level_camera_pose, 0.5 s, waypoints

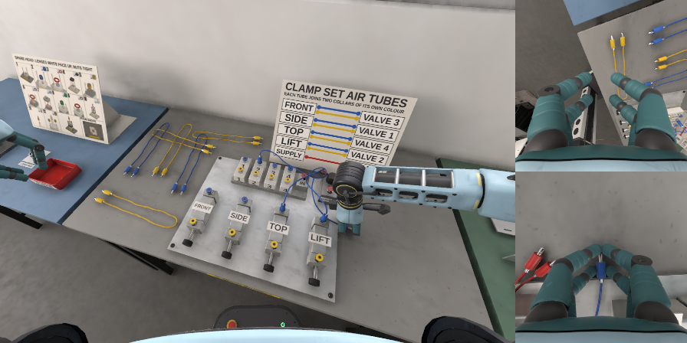R 285 587 247, 32 94 -11, -33 0 -94, 0, tips 19 -7 131, 19 8 131, -19 14 131, -19 -14 131. L -552 375 305, 12 99 -8, 55 0 83, 25, tips 19 20 131, 19 -20 131, -19 -20 131, -19 20 131. Base. Head -1 52. Camera 609, 0 79 62, 100 0 0
R571647312532594489467500406000t500500500i500500500m500500500r500500500 L362594326512599492555500583025t500500500i500500500m500500500r500500500 B500500500 E500500

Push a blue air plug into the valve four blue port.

Rt500503498i500495498m500493498r500507498 Li500500501m500500501r500500501
